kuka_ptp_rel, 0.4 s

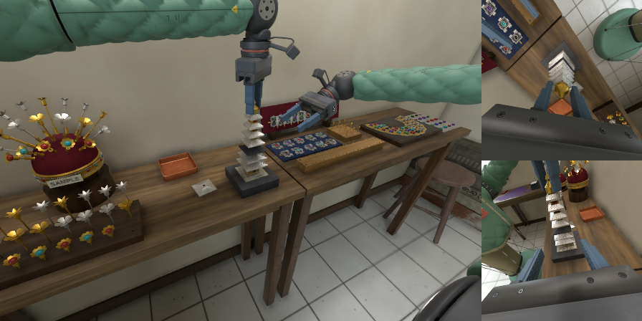R joints -11 106 6 109 -10 68 -92, 615 -439 980, -2 91 -42, 100 2 0, 72. L joints 114 0 -88 89 -66 92 -52, 613 -300 1050, 0 0 -100, -62 78 0, 35. Torso joints 459. Camera 141 -45 1238, 76 -35 -55, -42 -91 0

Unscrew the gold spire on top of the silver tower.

R: PTP_REL {A1 0.07, A2 0.01, A3 -0.01, A4 0.00, A5 0.01, A6 0.02, A7 0.05}
L: PTP_REL {A1 -4.04, A2 -0.34, A3 4.56, A4 -0.08, A5 -4.01, A6 4.16, A7 -44.11}
